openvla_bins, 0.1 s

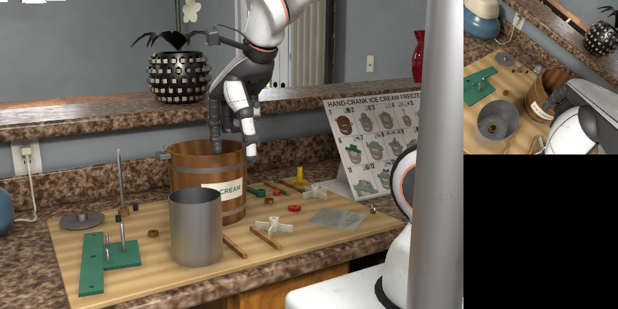R 2 -12 907, 4 99 13, -47 -10 88, 82, tips 22 -4 177, 21 137 178, 9 62 105, -14 57 94, -30 55 85. Base. Camera 430, -3 -97 -24

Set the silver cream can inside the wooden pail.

114 137 124 132 129 128 154 128 128 128 128 128 128 128 128 128 128 128 128 128 128 128 128 128 128
